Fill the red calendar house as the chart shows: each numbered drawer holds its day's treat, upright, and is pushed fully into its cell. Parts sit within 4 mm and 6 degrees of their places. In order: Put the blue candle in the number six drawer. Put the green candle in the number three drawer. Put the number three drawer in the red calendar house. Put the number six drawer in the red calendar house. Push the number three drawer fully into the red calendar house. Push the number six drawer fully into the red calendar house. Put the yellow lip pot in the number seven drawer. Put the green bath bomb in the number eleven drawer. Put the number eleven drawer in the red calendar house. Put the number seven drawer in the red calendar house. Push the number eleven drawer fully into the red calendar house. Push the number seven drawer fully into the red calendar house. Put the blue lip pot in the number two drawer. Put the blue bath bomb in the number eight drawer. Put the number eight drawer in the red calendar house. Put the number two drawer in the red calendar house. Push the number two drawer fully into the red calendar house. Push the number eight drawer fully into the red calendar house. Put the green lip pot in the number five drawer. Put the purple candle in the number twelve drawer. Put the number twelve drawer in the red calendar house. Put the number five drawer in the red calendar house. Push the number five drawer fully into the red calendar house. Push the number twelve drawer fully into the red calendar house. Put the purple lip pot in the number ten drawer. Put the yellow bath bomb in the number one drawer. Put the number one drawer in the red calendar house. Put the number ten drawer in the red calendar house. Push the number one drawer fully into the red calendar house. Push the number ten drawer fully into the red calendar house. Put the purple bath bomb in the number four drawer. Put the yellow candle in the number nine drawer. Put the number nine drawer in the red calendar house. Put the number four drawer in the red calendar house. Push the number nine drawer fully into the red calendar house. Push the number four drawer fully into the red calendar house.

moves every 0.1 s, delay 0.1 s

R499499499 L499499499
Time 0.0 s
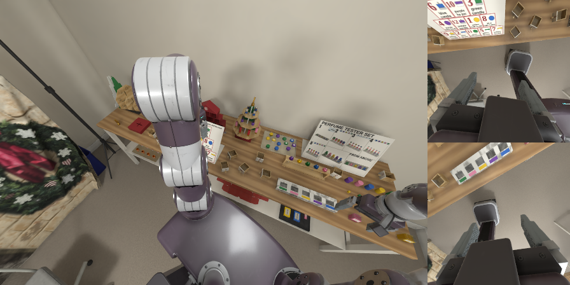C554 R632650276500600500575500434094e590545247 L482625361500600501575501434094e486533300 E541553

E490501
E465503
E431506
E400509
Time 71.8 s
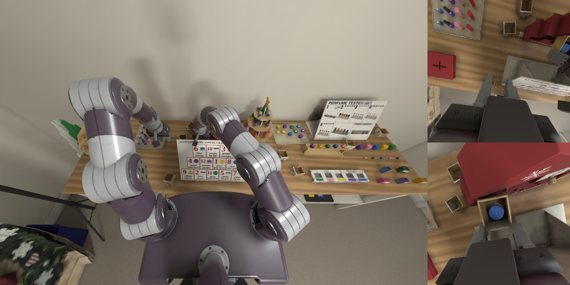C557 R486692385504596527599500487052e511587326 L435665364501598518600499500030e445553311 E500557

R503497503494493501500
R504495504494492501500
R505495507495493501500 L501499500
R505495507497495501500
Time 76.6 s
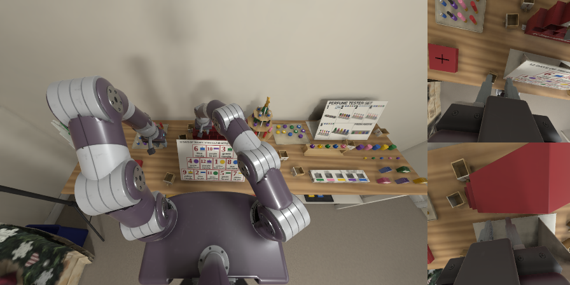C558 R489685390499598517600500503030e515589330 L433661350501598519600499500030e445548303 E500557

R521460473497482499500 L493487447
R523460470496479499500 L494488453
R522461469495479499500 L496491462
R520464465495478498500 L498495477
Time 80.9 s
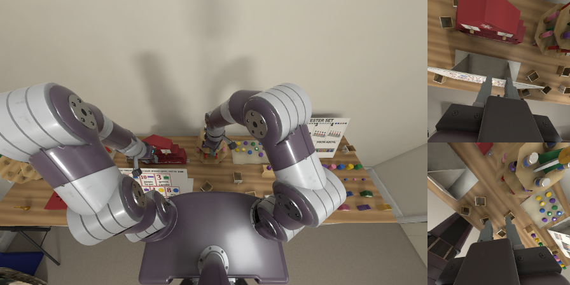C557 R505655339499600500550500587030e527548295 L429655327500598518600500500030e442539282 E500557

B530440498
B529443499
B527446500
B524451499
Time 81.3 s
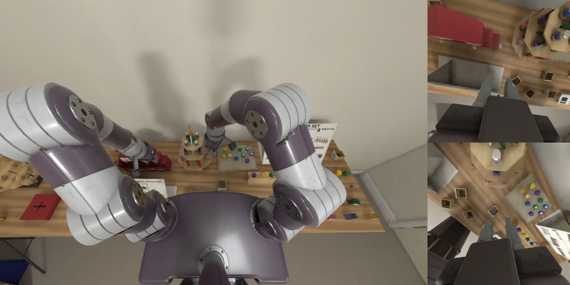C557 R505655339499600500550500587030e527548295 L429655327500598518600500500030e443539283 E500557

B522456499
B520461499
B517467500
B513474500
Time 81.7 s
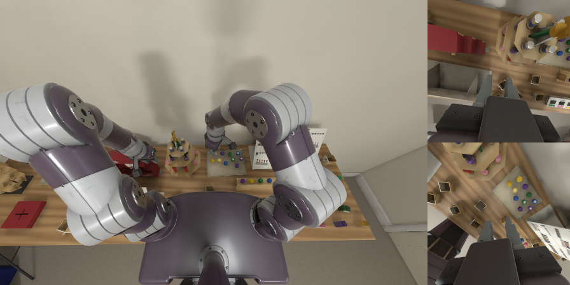C557 R504655339499600500550500587030e528548296 L429655327500598518600500500030e443539283 E500557

B510481500
B507487499
L498500498 B503493500
hold
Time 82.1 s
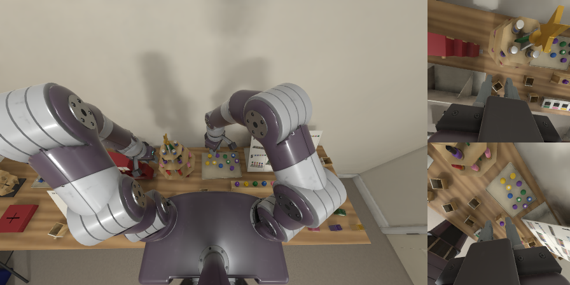C557 R504655339499600500550500587030e529548296 L429655327500598518600500500030e445539283 E500557

hold
hold
hold
hold
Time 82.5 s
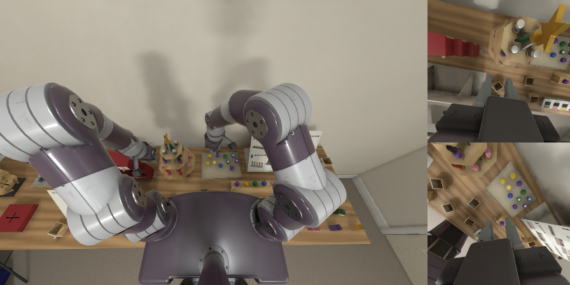C557 R505655340500600500550500587030e531548297 L429655327500598518600500500030e446539285 E500557

hold
hold
hold
R500514503500500500513
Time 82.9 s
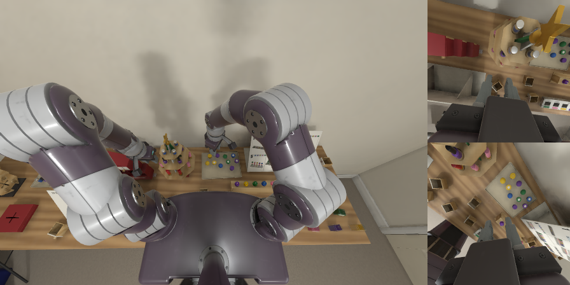C557 R505655339499600500550500587030e530548297 L429655327500598518600500500030e446539284 E500557

R501530508
R501542513
R501547515
R500550515
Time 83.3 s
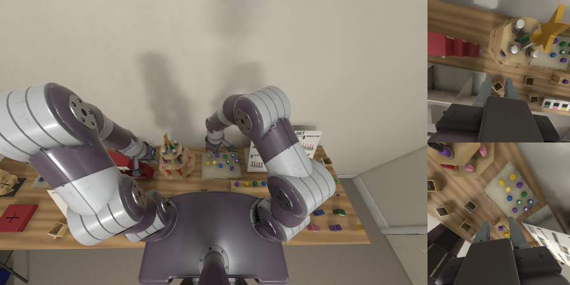C557 R505666343500600500550500587043e527554304 L429655327500598518600500500030e446539284 E500557

R501551515
R501551515501499500500
R501551515
R500551515
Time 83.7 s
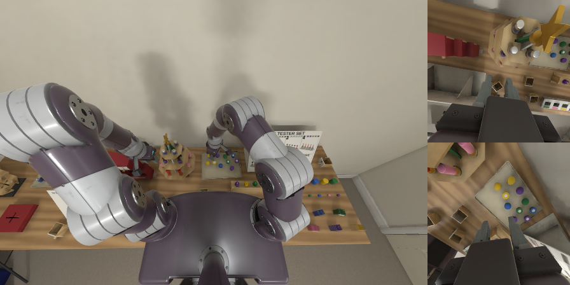C557 R505690350500600499549501587043e522570317 L429655327500598518600500500030e446539284 E500557

R501551515
R501551515
R501550514
R500544510
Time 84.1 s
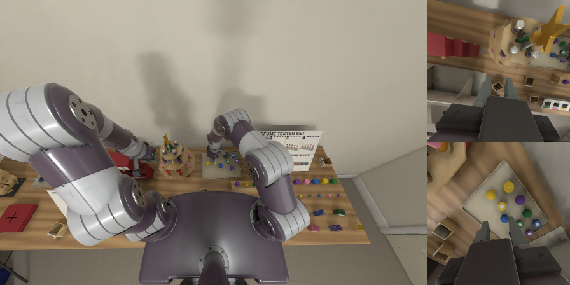C557 R505712356500600499549501587043e519590326 L429655327500598518600500500030e446539284 E500557

R500536506
R501521502
hold
hold
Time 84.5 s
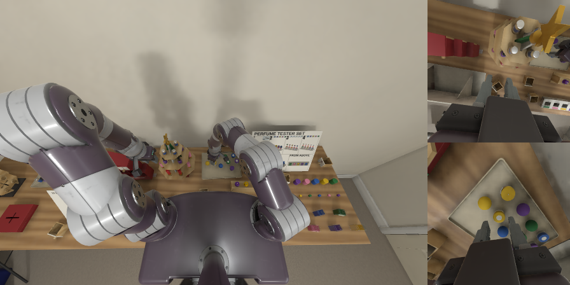C557 R505724358500600499549500587043e518604330 L429655327500598518600500500030e446539284 E500557

hold
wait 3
R500499500
hold
hold
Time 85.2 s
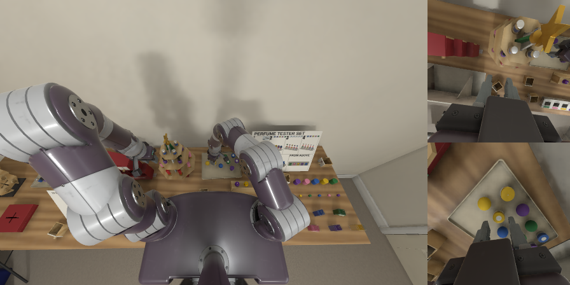C557 R505724359500600500549500587043e518604330 L429655327500598518600500500030e446539284 E500557

hold
R501507500500499500500
R500514500
R500516500
R500514500
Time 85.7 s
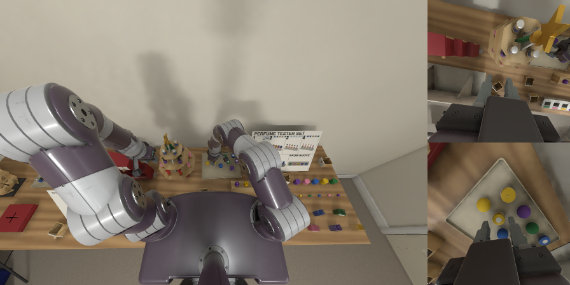C557 R505727359500600500548500588043e518607330 L429655327500598518600500500030e446539284 E500557

R501509499
hold
hold
R501498499501500501460
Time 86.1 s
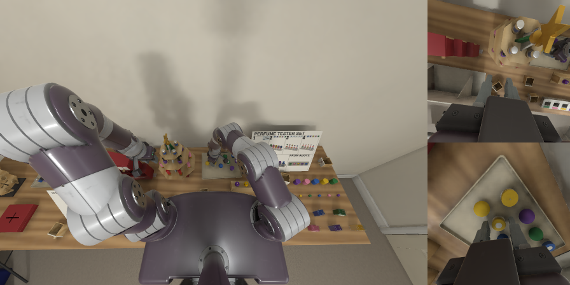C557 R505732359500600500548500588043e518611330 L429655327500598518600500500030e446539284 E500557

R501499499501500501460
R501499499500500500466
hold
hold
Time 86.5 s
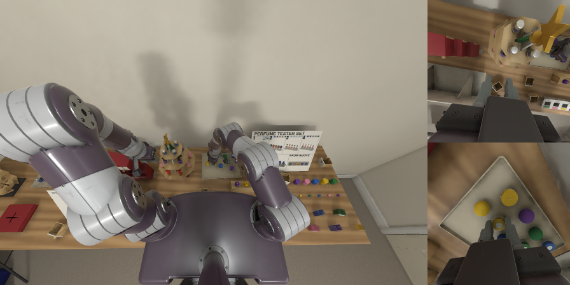C557 R505731359500600500548500588028e518611330 L429655327500598518600500500030e446539284 E500557

hold
R501485499 L513491502500501500513
R503471498 L527485507499501500500
R512465497 L542487511498502500500
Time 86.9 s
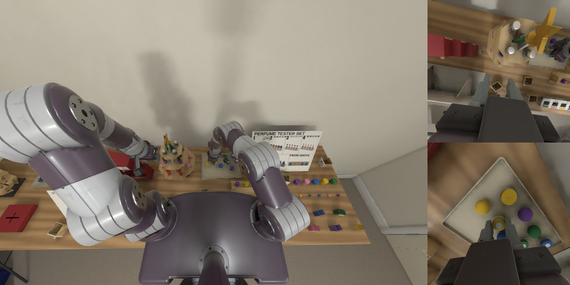C557 R505728359500600501548500588028e519609330 L433653328500598518600500500043e447538283 E500557

R523466496 L552493514498503500500
R535470494 L556496516498504500500
R543472494 L557497517498503500500
R547474493 L558497516498503499500
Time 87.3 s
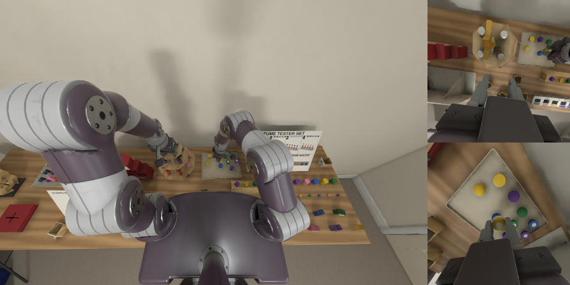C557 R515714357499600501548500588028e524595329 L453650334500599514600501496043e454537285 E500557

R546474492 L558497516498503499500
R546474492 L557499516498504499500
R547474492 L556503518498504499500
R547475492 L553511520498504499500
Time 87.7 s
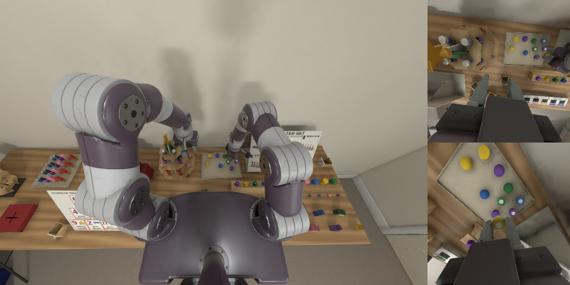C557 R534704355499600501548500588028e537583328 L476650342499599511600501491043e463539291 E500557

R547476491 L551520522498504499500
R548479489 L545529523498504499500
R549483486 L539535524498504499500
R548487483 L534539524498504499500
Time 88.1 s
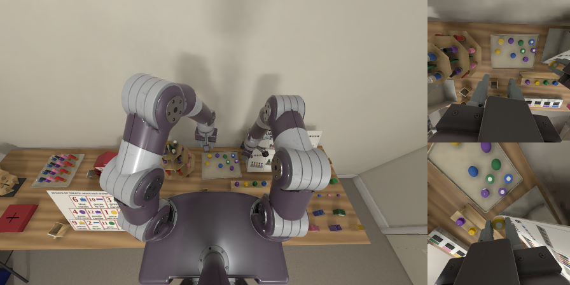C557 R554694351499600501548500588028e551573324 L496660351499600507599502486043e475548304 E500557

R547491481 L533542524498504499500
R542495481 L532542524499503499500
R534497484 L532542524499503499500
R520498489 L530544523499504499500
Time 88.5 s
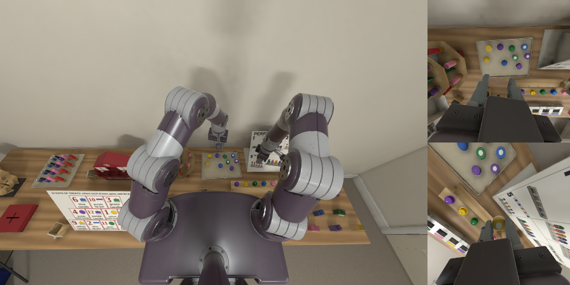C557 R572692344499600501548500588028e563569319 L509677362499600503598501481043e486565318 E500557

L528546522499504499500
L523550518499503499500
L517553514
L511556508500501499500
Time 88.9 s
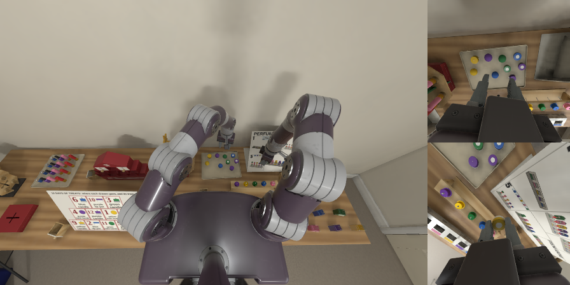C557 R575691342500600500548500588028e567568317 L520697370499600500597501477043e495587327 E500557

L507557504
L502551501501501499500
L500542500
R499499499 L499524500
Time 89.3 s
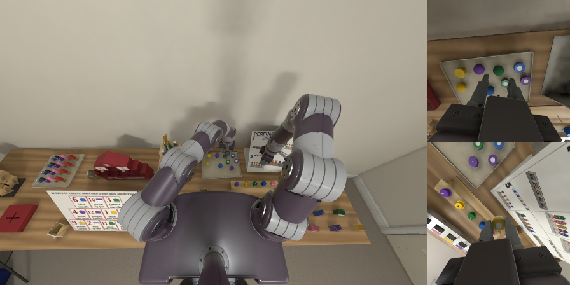C557 R575691342500600500548500588028e567568317 L523719372499600499597501475043e497610330 E500557

hold
L499500499
hold
hold
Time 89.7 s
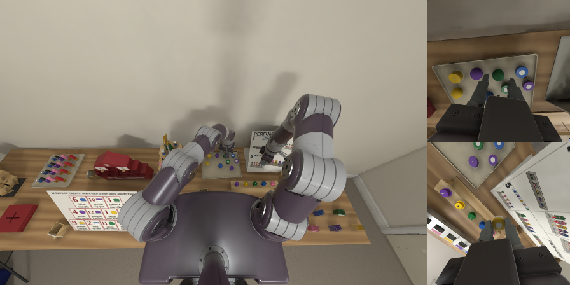C557 R575691342500600500548500588028e567568317 L523723372500600500597500475043e497616330 E500557

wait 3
R498499499 L498499500
hold
R498499499
hold
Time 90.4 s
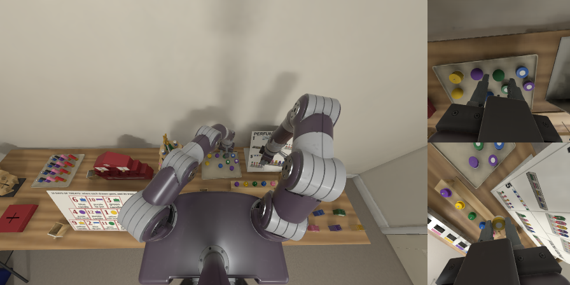C557 R575691342500600500548500588028e567568317 L522723372500600500597500475043e497616330 E500557

hold
L499508498
L498517498
L498520498
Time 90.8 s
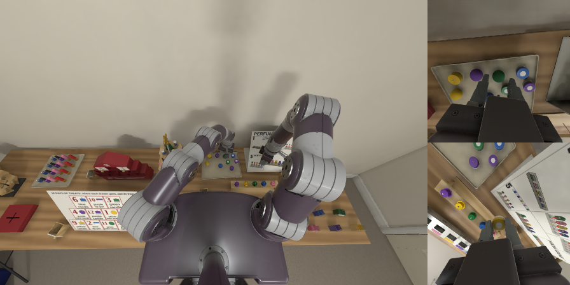C557 R575691342500600500548500588028e566568317 L522726372500600500597500475043e497617330 E500557

L499516499
L500509499
L499503499
hold
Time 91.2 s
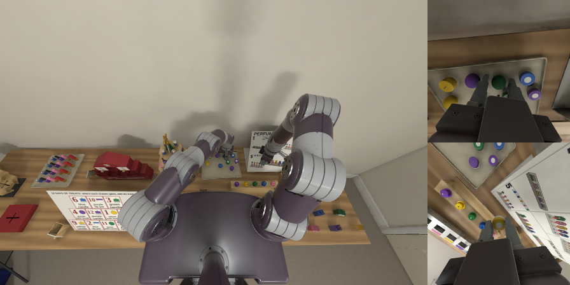C557 R575691342500600500548500588028e567568317 L522732372500600500597500475043e497625330 E500557

L499499499500500500460
L499499499500500500460
L499499499500500500460
hold
